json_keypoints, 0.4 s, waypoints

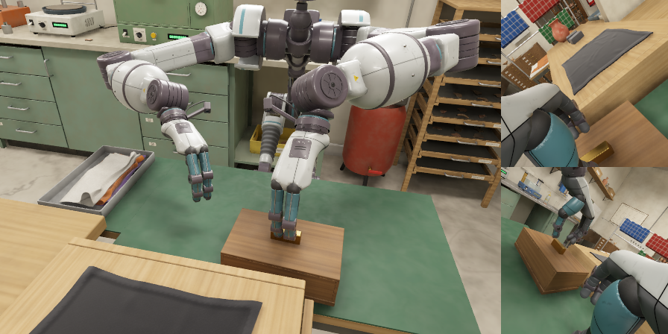R 844 -187 89, 33 20 -92, 79 48 39, 55, tips 21 21 153, 30 96 155, 6 96 155. L 965 25 133, 6 3 -100, -98 17 -6, 48, tips 22 -24 153, 30 -92 155, 6 -92 155. Camera 1501 22 576, -84 -11 -53, -15 99 3
{"right": {"points": [803.6, -211.2, 199.2, 814.1, -205.2, 74.1, 873.0, -169.6, 103.0], "thumb": [21.1, 20.6, 153.1], "index": [30.2, 95.6, 154.8], "middle": [5.6, 95.7, 154.8]}, "left": {"points": [958.0, 21.0, 252.2, 931.9, 30.5, 130.6, 999.1, 19.2, 134.4], "thumb": [21.6, -23.6, 153.1], "index": [30.3, -92.1, 154.9], "middle": [5.8, -92.4, 154.7]}}

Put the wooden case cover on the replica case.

{"right": {"points": [801.5, -211.9, 201.3, 802.0, -211.9, 71.3, 880.9, -164.3, 110.1], "thumb": [21.1, 6.6, 153.1], "index": [30.2, 109.5, 154.8], "middle": [5.5, 108.9, 154.8]}, "left": {"points": [950.1, 33.7, 288.4, 907.6, 45.3, 167.1, 1001.1, 28.3, 169.9], "thumb": [21.5, -9.2, 153.2], "index": [30.1, -106.2, 155.0], "middle": [5.8, -107.3, 154.8]}}
